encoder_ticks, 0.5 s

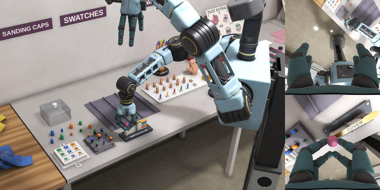R joints 79 11 -103 66 -94 72 38, 520 -33 79, -1 0 -100, -94 -33 1, 19, tips 18 -17 131, 19 18 131, -19 6 127, -19 -6 127. L joints 154 6 -139 47 -23 115 -64, 454 142 624, 0 0 -100, 0 -100 0, 112, tips 19 66 131, 19 -66 131, -19 -66 131, -19 66 131. Torso joints 771. Base. Camera 130 1310 1168, 19 -81 -55, -97 -25 3
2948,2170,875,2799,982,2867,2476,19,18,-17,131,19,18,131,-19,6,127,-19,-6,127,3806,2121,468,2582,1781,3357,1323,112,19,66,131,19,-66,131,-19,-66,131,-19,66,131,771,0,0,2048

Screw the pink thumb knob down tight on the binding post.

2934,2153,899,2730,977,2876,3253,4,18,-8,128,19,3,126,-19,4,126,-19,-5,126,3806,2121,468,2582,1781,3357,1323,112,19,66,131,19,-66,131,-19,-66,131,-19,66,131,771,0,0,2048
